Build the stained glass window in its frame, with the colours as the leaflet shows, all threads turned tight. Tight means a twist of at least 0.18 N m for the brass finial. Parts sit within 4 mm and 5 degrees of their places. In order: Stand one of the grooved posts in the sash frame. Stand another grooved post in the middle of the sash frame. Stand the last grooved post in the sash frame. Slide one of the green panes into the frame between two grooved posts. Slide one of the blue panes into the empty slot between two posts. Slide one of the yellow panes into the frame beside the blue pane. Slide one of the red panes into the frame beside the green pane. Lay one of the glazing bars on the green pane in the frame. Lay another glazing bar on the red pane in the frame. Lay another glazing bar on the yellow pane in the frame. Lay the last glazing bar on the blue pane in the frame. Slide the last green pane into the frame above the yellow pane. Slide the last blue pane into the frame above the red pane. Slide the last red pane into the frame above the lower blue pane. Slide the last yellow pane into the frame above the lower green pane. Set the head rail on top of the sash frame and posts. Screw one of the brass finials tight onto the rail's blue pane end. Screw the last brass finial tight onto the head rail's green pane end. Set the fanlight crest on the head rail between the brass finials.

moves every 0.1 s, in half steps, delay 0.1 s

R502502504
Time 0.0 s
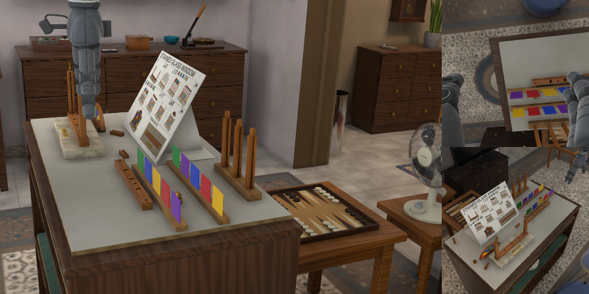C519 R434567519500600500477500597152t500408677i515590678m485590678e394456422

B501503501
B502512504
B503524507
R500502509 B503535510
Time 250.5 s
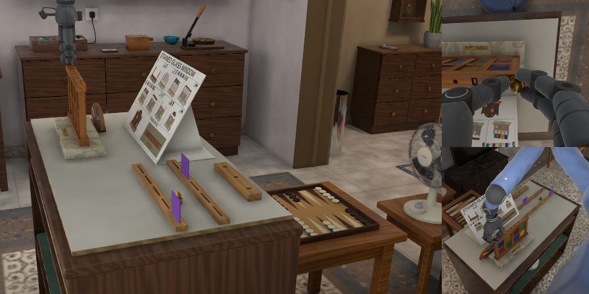C519 R375583703500600499479501598011t500481676i515510678m485518678e412460608

R501500502501588497500t500498500i500501500m500501500
R501502502501572497500t500497500i500503500m500503500
R503502501500544500500t500497500i500503500m500504500
R502500499500496500500t500495500i500510499m500505500e498494496
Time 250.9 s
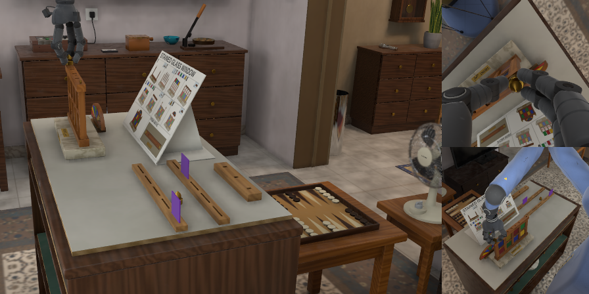C519 R375583704500600500542500591016t500478676i515512678m485520678e415465607

R500500500499454498500t500495500i500513499m500502500e492482497
R498500501500426500500t500497500i500513499
R496502502500410500500t500501500i500506500e488478497
R498500501500406500500i500500501
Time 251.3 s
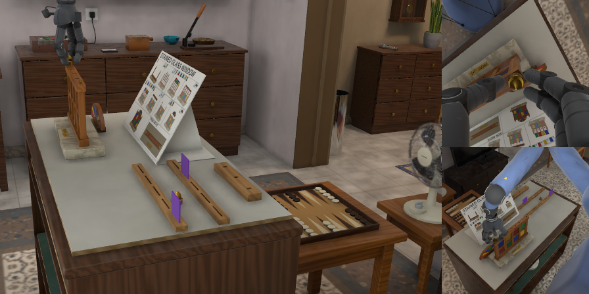C519 R375583704499600500518501598029t500472676i515524677m485524678e414464607

R499500503500406500500e486474498
R501502502500406500500
R499500503500406500500e486476498
R498500501500406500500i500499500
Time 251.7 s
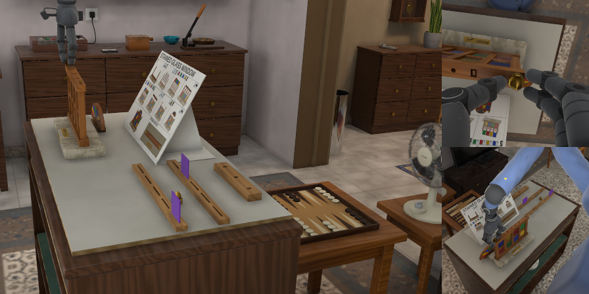C519 R376583704499600499449500586027t500474676i515525678m485524678e411458607

R496500502500406500500e486476498
R497502504500406500500
R497502504502408499500e483474502
R497502504500406500500
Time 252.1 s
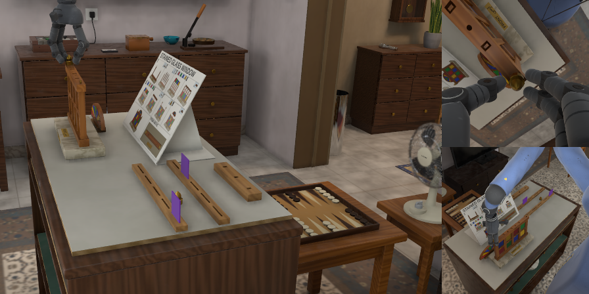C519 R376583704500600499405500531027t500474676i515524678m485524678e408453608

R497500504500404500500
R497500504500404500500e482476500
R496500502500402500500
R496500502500402500500e479472501
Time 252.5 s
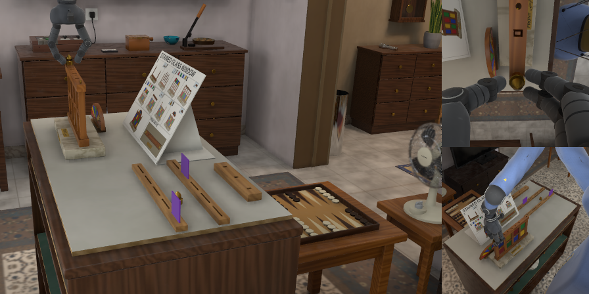C519 R376583704500600499408499460027t500474676i515524678m485524678e404448609

R495500503501402502500
R495502503500402500500e477472502
R495502503502402499500
R495500503502402499500e477474502
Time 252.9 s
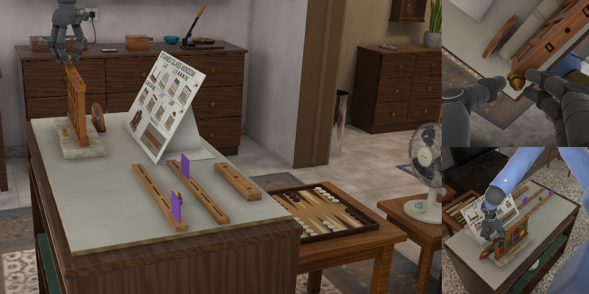C519 R376583704500600499460499408027t500474676i515524678m485524678e399443611

R496500502500402500500
R496500500500402500500e476474505
R494502501500402500500
R494500501500402500500e473474504
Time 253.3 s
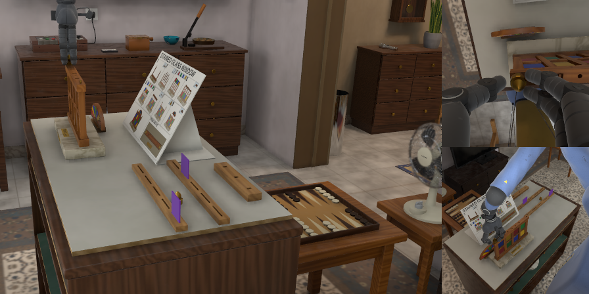C519 R375583705500600499533500406027t500474676i515524678m485524678e394437613

R496502500500402500500
R497500499500402500500e472474502
R497502499500402500500
R496500500500402500500e471476505
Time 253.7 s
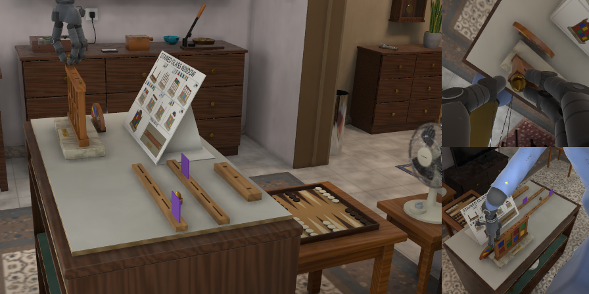C519 R375583704500600499589500454027t500474676i515524678m485524678e388432614

R497502499500404500500
R498500501501408502500t500504500i500495500m500495500e472478507
R498500501500424500500
R496500502500446500500t500504500i500495500m500495500
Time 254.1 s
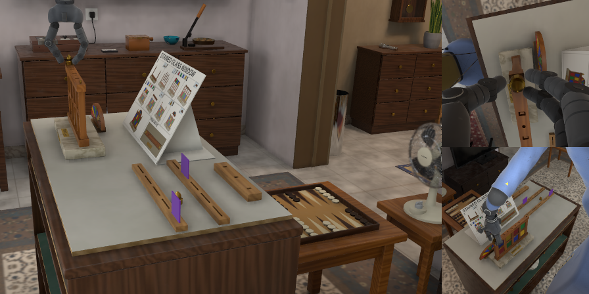C519 R375583704500600500597500524025t500475676i515523678m485523678e381427616

R497502499500474500500t500504500i500495500m500501500
Rt500504500i500495500m500501500
R496502502500500500500t500499500i500495500
Ri500494500
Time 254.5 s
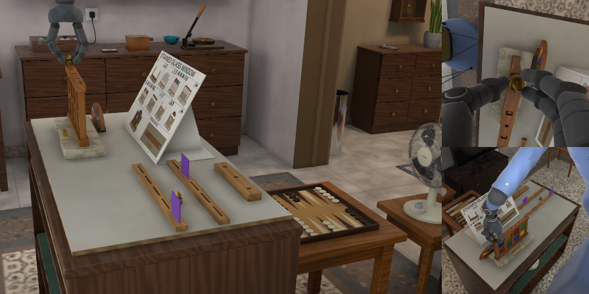C519 R375583704500600500588500548017t500480677i515517678m485521678e379425617

R496502502500506500500t500504499i500498499m500497499
R496502502500528500500t500510497i500495497m500493498
R496500502500552500500t500511497i500494497m500492498
R498500501500576500500t500509497i500493497m500491497e522514490
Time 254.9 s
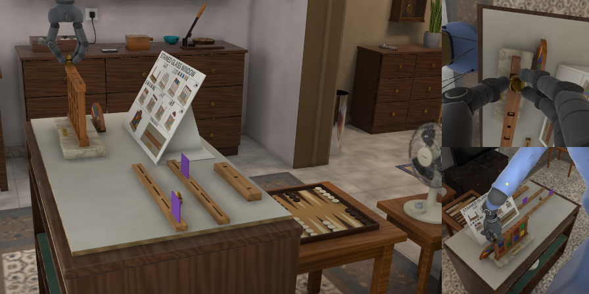C519 R375583704500600500592500539014t500481676i515513678m485521678e380426617

R499502503500592500500t500510496i500493497m500489496
R499502503499596498500t500511495i500492497m500489496
R498502501499598498500i500493497e526522490
R496502502500598500500t500511495i500493497m500489496
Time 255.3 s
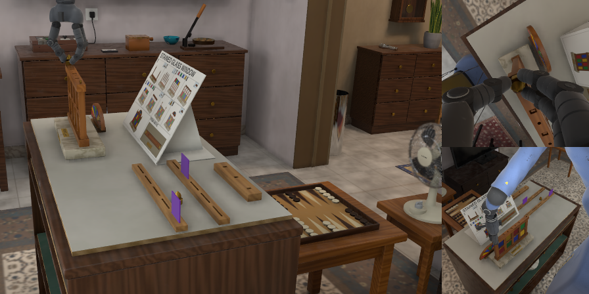C519 R375583704500600500597500476011t500483676i515512677m485520678e386430615

R496502502500598500500t500511496e528524489
R496502500498598501500
R496502500498598501500t500508498i500494498m500490497e525524492
R496504500500598500500t500504499i500497499m500494498
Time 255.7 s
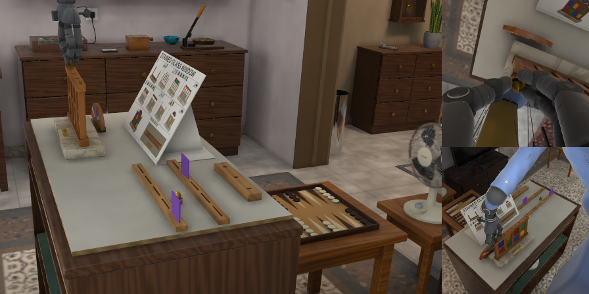C519 R376583705500600500555500417009t500484675i515511677m485519677e392435612

R494504501499598498500t500501500i500499500m500496499
R494504501498598501500e522524496
R494504501498598501500
R494504501500598500500
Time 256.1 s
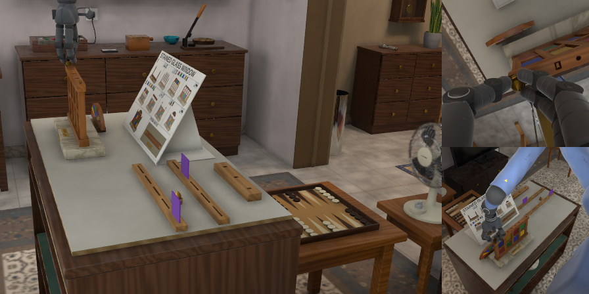C519 R376583704500600500483500401010t500483676i515512677m485519677e397440611

R495504503500598500500e525526492
R493506503500598500500t500503499
R493506503500598500500i500499500e522526494
R494504505500598500500e521526492
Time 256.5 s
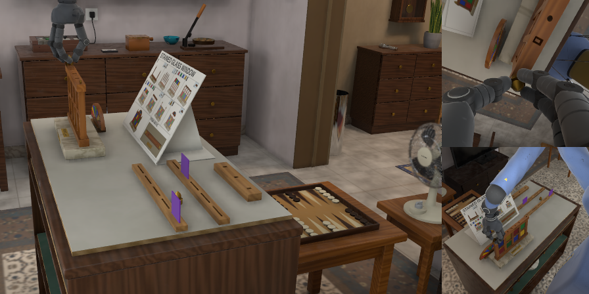C519 R376583704500600500421500439010t500483676i515512677m485519677e402446609

R494504505500598500500e521526492
R494504505500596500500e521526492
R495504504500594500500e521526492
R496504506502594499500
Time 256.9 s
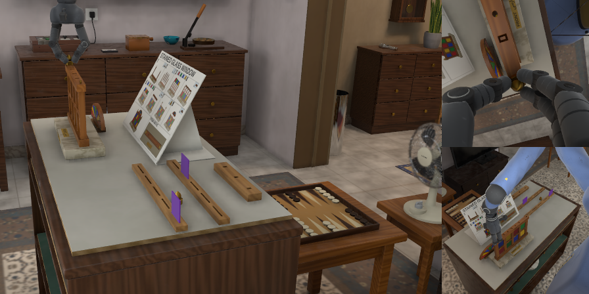C519 R376582703500600499400500509010t500482676i515511677m485518677e406451608

R496504506502594499500e517524494
R498506505500594500500
R498504505500594500500e515522495
R498504505502594499500
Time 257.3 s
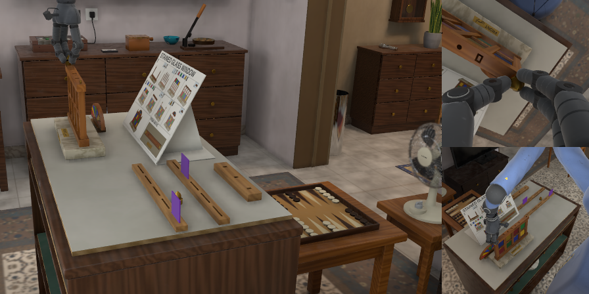C519 R375583703499600499430500572010t500482676i515511677m485518677e410457608

R498506505501594497500t500505498i500501501e513522496
R500504504499594498500t500503499m500499500
R500504504500594500500t500501500i500501500m500501500e513520496
R500506504502590499500t500499500i500501500m500502500
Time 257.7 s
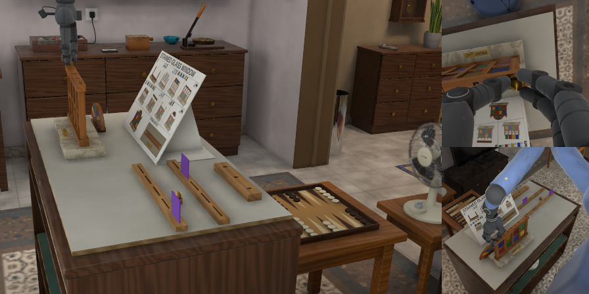C519 R375582703500600499494501600010t500482676i515511677m485517677e413462607

R501506502501576497500t500497500i500503500m500503500
R500506500499550498500t500497499i500505500m500504500
R500504500500504500500t500495500i500512501m500505500e496496497
R500504500500460500500t500495500i500514502m500503500
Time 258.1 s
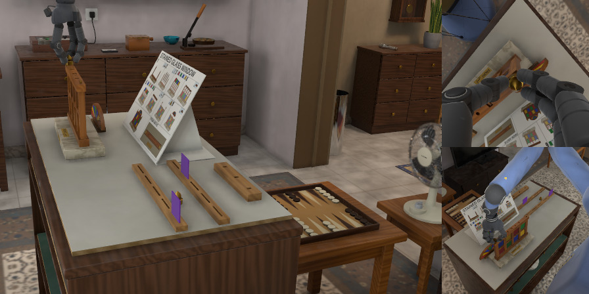C519 R375583704499600500548501588015t500478676i515511676m485520677e416466607

R498502501500430500500t500496500i500514502
R496500502500412500500t500499500i500506501m500501501e488478499
R498500501499406498500i500501501
R498500501500406500500t500501500i500498500e486474498
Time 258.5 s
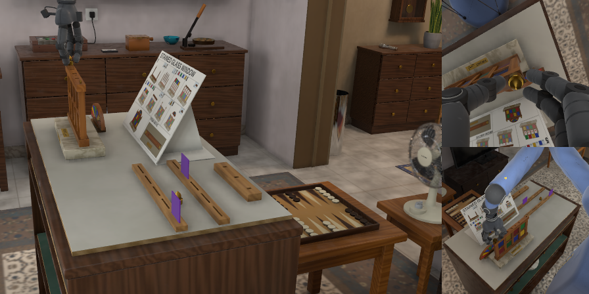C519 R375583704499600500504500600029t500474676i515526678m485523677e414462607

R499502503500406500500i500498500
R499502503500406500500
R497500504500406500500e486476498
R499500503500406500500
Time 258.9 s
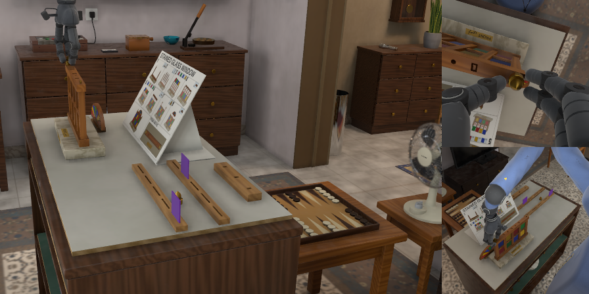C519 R376583704499600499437500578027t500474676i515524678m485524678e411458608

R496500502500406500500e484474499
R497502504500406500500
R497502504500406500500e484474499
R497502504500406500500
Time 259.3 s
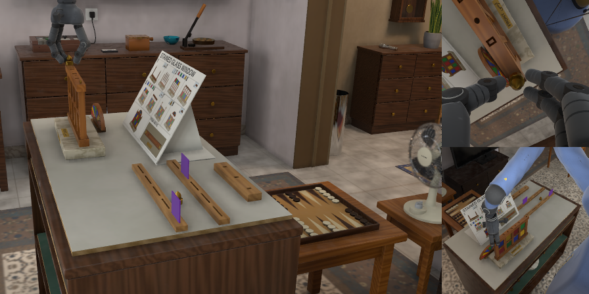C519 R376583704500600499401500517027t500475676i515524678m485524678e407453608

R497500504502404499500e482474500
R496500502500402500500
R496500502500402500500e479474501
R495502504501402502500
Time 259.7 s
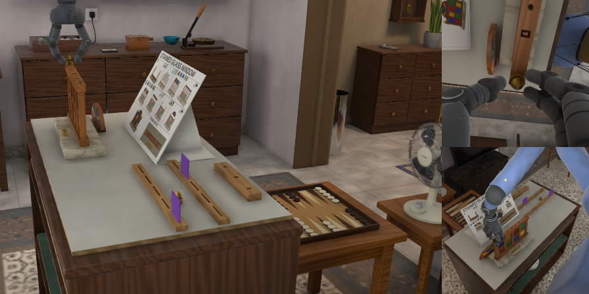C519 R376583704500600499415500447027t500475676i515524678m485524678e403447610

R495502503500402500500e479474501
R495500503500402500500
R495500503500402500500e477472502
R496502500500402500500
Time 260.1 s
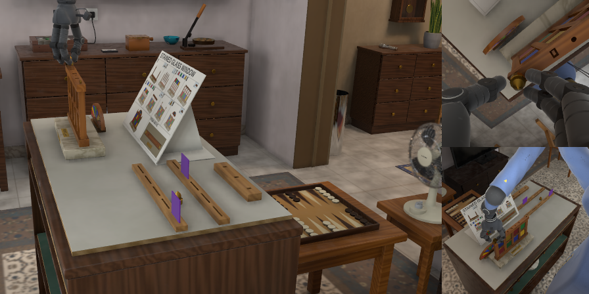C519 R375583705500600499474499403027t500475676i515524678m485524678e398442611

R496500500500402500500e476472501
R496502500500402500500
R494500501501402502500e475474503
R496502500501402502500
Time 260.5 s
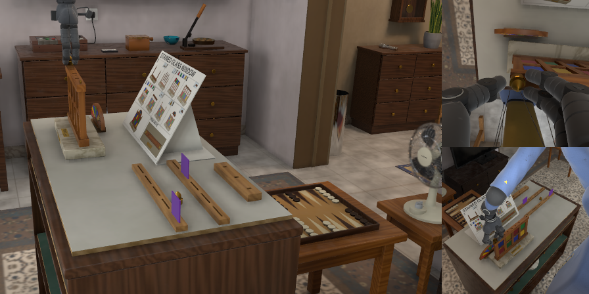C519 R375583705500600499547499412027t500475676i515524678m485524678e393436613

R496500500502402499500
R496502500500402500500e471474505
R496500500500402500500
R498500501500404500500e470476506
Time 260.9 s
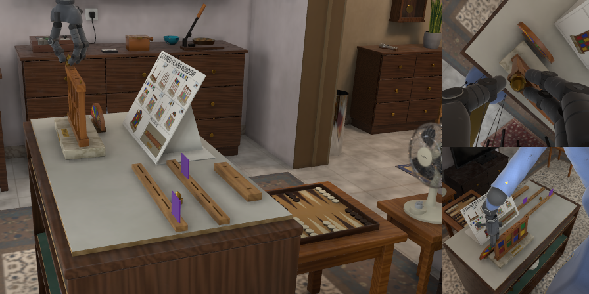C519 R375583704500600499595500467027t500475676i515524678m485524678e387431615

R498502501500406500500t500504500i500496500m500496500
R497502499500420500500i500495500m500495500
R497500499500440500500t500504500i500495500m500495500e483484502
R498500501500468500500t500504500i500495500m500499500
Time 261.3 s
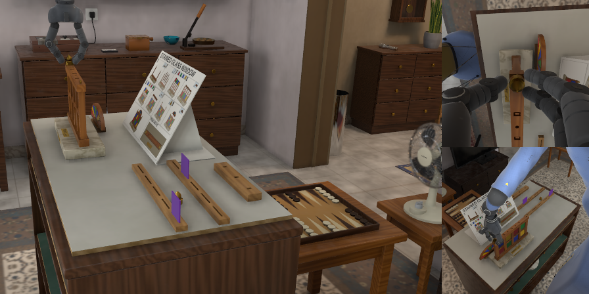C519 R375583704500600499594500535022t500477676i515521678m485521678e381426617

Rt500504500i500495500
Rt500499500i500495500
Ri500495500
R496502502500504500500i500495500
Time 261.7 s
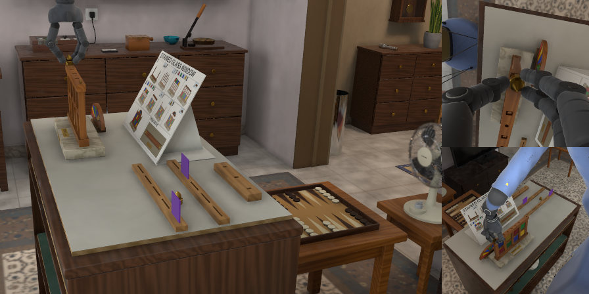C519 R375583704500600499588500548016t500480677i515516678m485521678e379425617

R496502502500522500500t500503499i500498499m500497499
R496502502500546500500t500507498i500496498m500494498
R498502501500572500500t500511497i500494497m500491497e522514490
R496500502500590500500t500512495i500492496m500489496
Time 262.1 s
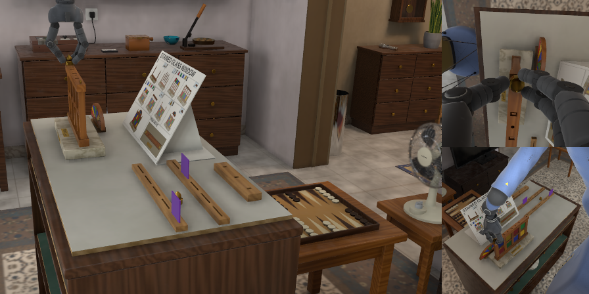C519 R375583704500600499595501531013t500481676i515513678m485520678e381427616

R496500502500596500500i500492496
R498502501500598500500t500509497i500493498m500489497e529524491
R498504501499598498500t500506498i500495499m500491497
R496504502499598498500i500496499
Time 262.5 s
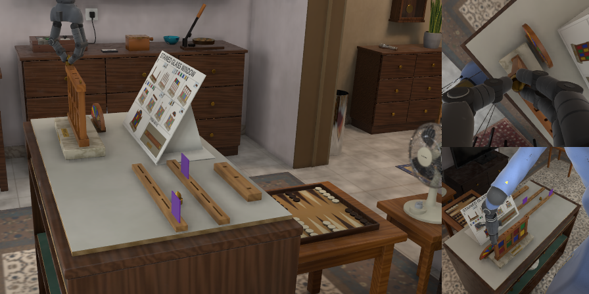C519 R375583705499600500593501462007t500484675i515510676m485518678e387431614

R496504502500598500500e529526491
R496506500498598501500t500503500i500499500m500495499
R494504501498598501500t500501500i500500501m500496499e527526491
R494506501500598500500
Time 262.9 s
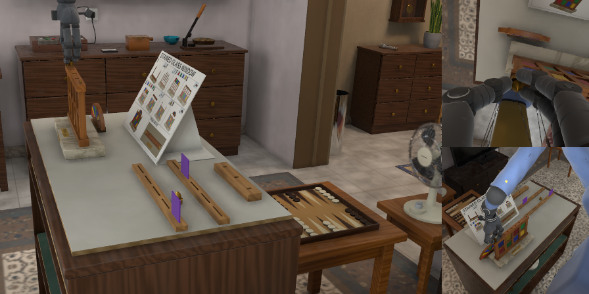C519 R376582705500600500542500409007t500484675i515510677m485518678e393436612

R494506501500598500500e526526490
R494506501500598500500
R493506503500598500500e525528492
R493506503500598500500e525528492
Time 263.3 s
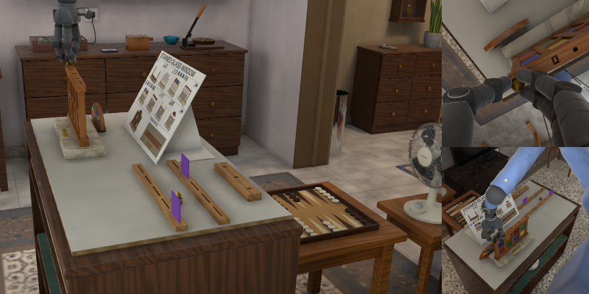C519 R376582704500600500469500405008t500483676i515510677m485518678e398442610

R493506503501598502500e525528492
R494506505501598502500e525528492
R494506505500598500500e523528493
R494506505500598500500e521528492
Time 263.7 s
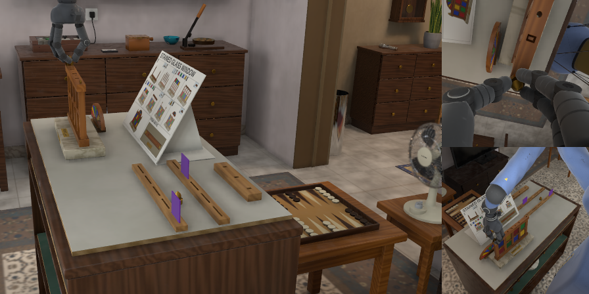C519 R376582704500600499413499451008t500483676i515510677m485518678e403447609

R495506507502596499500e521528492
R496506506502594499500e522528491
R496506506502594499500t500504499
R497506508500594500500e519524493
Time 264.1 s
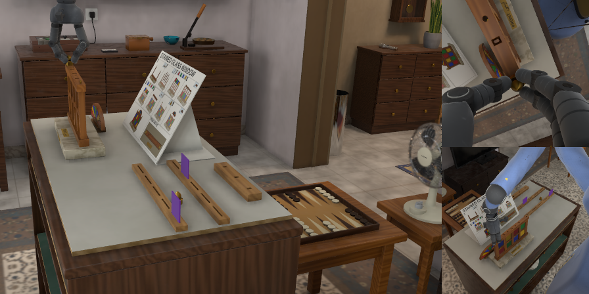C519 R376582703500600499402500522008t500483676i515509677m485517678e407453608

R499506507500594500500
R499506507502594499500
R499506507501594497500e515522495
R500506504501594497500
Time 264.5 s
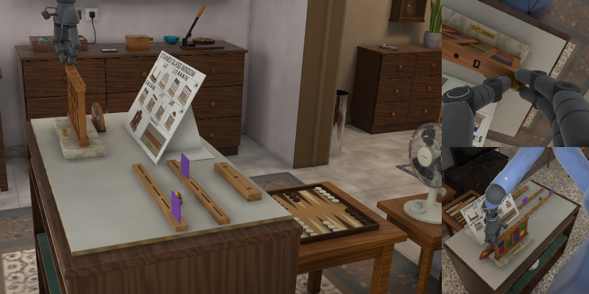C519 R375582703499600499441500581008t500483676i515508677m485517677e411459607

R500506504502594499500i500503501e513520494
R502506504500596500500
R502506504499594498500i500508503m500495499
R502506504501580497500e508516498
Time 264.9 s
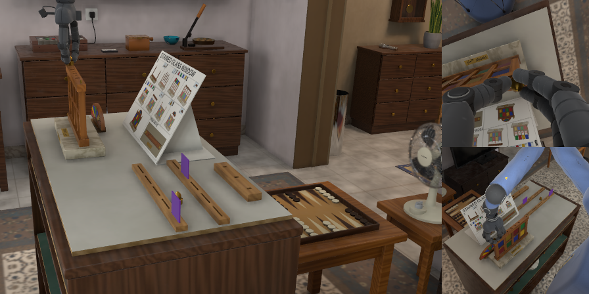C519 R375582703499600499508501600006t500483676i515505675m485518678e414463607

R502506504501562497500t500503499i500507503m500495499
R501506502499536498500t500501499i500503501m500498499
Rt500499500i500501500m500500499
R503504501500502500500t500498500i500504501m500502500
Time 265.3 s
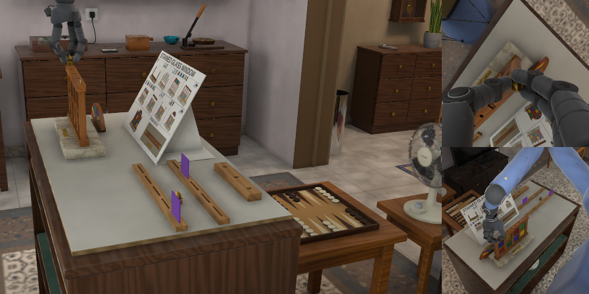C519 R374582704499600499552501586005t500483676i515503674m485519678e415466607

Rt500497500i500506501m500503500
R504504498t500496500i500508501m500505500
Rt500493500i500520503m500507500
Ri500525505m500506500
